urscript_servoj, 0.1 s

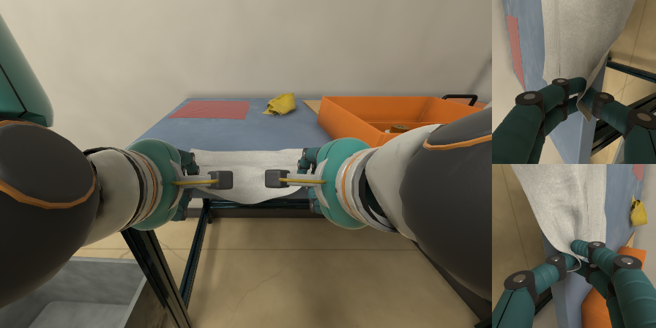R joints 82 43 -103 131 9 -96 120, 437 -104 23, 83 -2 -56, 56 -1 83, 0, tips 0 -6 146, 12 5 147, -12 3 148. L joints 109 28 -130 130 -160 87 -29, 437 95 22, 83 -1 -56, -56 0 -83, 0, tips 0 15 143, 12 5 145, -12 4 144. Torso joints 482. Base. Head 0 32. Camera 198 0 199, 85 0 -53, 0 -100 0
servoj([1.4270, 0.7508, -1.8038, 2.2907, 0.1614, -1.6773, 2.0968]) # right
rq_move(255) # right
set_thumb([0.000, -0.006, 0.146]) # right
set_index([0.012, 0.005, 0.147]) # right
set_middle([-0.012, 0.003, 0.148]) # right
servoj([1.8956, 0.4943, -2.2696, 2.2708, -2.7912, 1.5180, -0.4997]) # left
rq_move(255) # left
set_thumb([0.000, 0.015, 0.143]) # left
set_index([0.012, 0.005, 0.145]) # left
set_middle([-0.012, 0.004, 0.144]) # left
set_torso([0.482])
set_base([0.000, 0.000, 0.0000])
set_head([-0.0011, 0.5598])

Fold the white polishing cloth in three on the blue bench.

servoj([1.4490, 0.7756, -1.7678, 2.2973, 0.2386, -1.6394, 2.0704]) # right
set_thumb([0.000, 0.012, 0.137]) # right
set_index([0.012, -0.009, 0.141]) # right
set_middle([-0.012, -0.012, 0.140]) # right
servoj([1.9310, 0.5306, -2.2527, 2.2781, -2.7479, 1.4455, -0.5320]) # left
set_thumb([0.000, 0.007, 0.140]) # left
set_index([0.012, 0.011, 0.141]) # left
set_middle([-0.012, 0.011, 0.140]) # left
set_head([0.0013, 0.5596])
